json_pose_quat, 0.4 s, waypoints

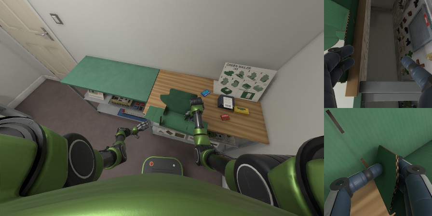R 508 -197 834, 14 27 -95, 59 75 30, 0, tips 0 -1 138, 12 14 150, -12 9 146. L 449 173 734, 50 -86 -7, -4 6 -100, 79, tips 0 49 145, 12 -47 147, -12 -47 147. Base. Camera 96 7 1702, 50 3 -87, 7 -100 0
{"right": {"position": [0.508, -0.197, 0.834], "rotation": [0.023, 0.317, 0.936, 0.152], "gripper": 0.000, "thumb": [0.000, -0.001, 0.138], "index": [0.012, 0.014, 0.150], "middle": [-0.012, 0.009, 0.146]}, "left": {"position": [0.449, 0.173, 0.734], "rotation": [0.178, -0.191, 0.707, -0.657], "gripper": 0.079, "thumb": [0.000, 0.049, 0.145], "index": [0.012, -0.047, 0.147], "middle": [-0.012, -0.047, 0.147]}, "base": [0.000, 0.000, 0.000]}

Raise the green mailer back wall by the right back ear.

{"right": {"position": [0.507, -0.196, 0.823], "rotation": [0.037, 0.312, 0.937, 0.153], "thumb": [0.000, 0.013, 0.131], "index": [0.012, -0.017, 0.134], "middle": [-0.012, -0.013, 0.135]}, "left": {"position": [0.499, 0.156, 0.731], "rotation": [0.175, -0.190, 0.711, -0.654], "thumb": [0.000, 0.048, 0.146]}}
